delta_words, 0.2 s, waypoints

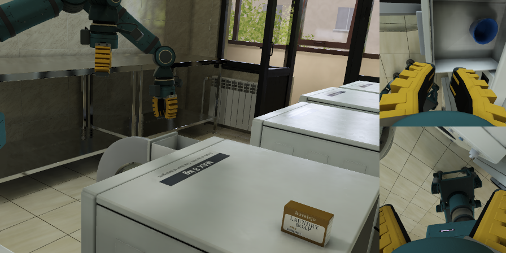R -213 142 985, 0 100 0, 16 0 -99, 87. L -62 311 1265, 8 99 -7, 73 -11 -67, 22. Camera 1252, 2 26 96, 100 -7 0

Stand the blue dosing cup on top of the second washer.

R right 0 L right 49 down 20 near 6 tipnear 1 ccw 5 tipright 1 close 2
